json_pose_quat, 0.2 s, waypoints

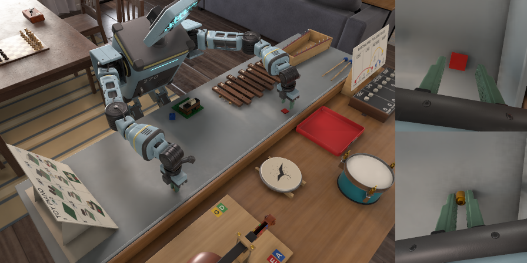R 699 -309 20, 0 1 -100, 99 11 0, 14. L 659 451 57, 2 26 -97, 100 -9 0, 47. Base. Camera 1292 -659 1039, -55 44 -71, 62 79 0
{"right": {"position": [0.699, -0.309, 0.020], "rotation": [0.003, -0.668, -0.744, -0.004], "gripper": 0.014}, "left": {"position": [0.659, 0.451, 0.057], "rotation": [0.089, -0.733, -0.667, -0.096], "gripper": 0.047}, "base": [0.000, 0.000, 0.000]}

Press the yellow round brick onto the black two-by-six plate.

{"right": {"rotation": [0.004, -0.671, -0.742, -0.005], "gripper": 0.000}, "left": {"position": [0.660, 0.450, 0.056], "rotation": [0.088, -0.733, -0.668, -0.095]}, "base": [-0.001, 0.000, 0.000]}
